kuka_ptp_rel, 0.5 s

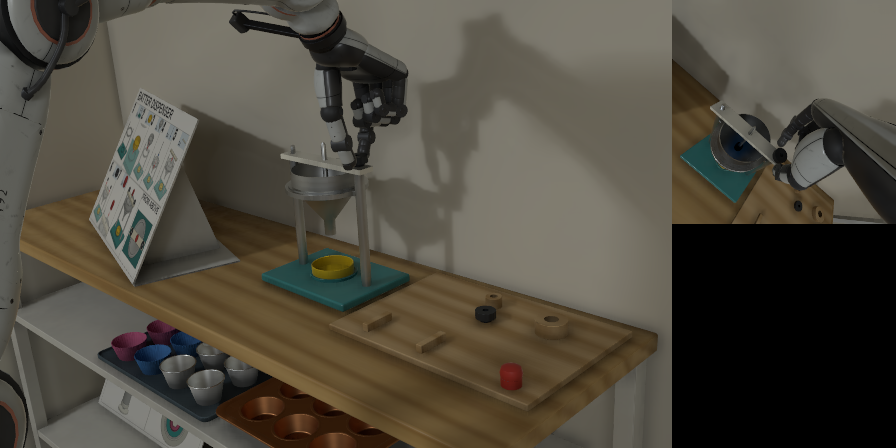R joints -37 22 75 -20 54 -5, 631 438 233, 1 0 -100, 86 51 1, 18, tips 15 39 177, 28 93 178, 9 63 99, -14 59 89, -30 57 80. Torso joints 490. Camera 171 -675 539, 33 88 -33, 92 -38 -8

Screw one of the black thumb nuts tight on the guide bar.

GRIP(0.0)
SET_thumb({thumb_x 1.3, thumb_y 19.9, thumb_z -1.3})
SET_index({index_x 1.3, index_y -20.5, index_z -3.3})
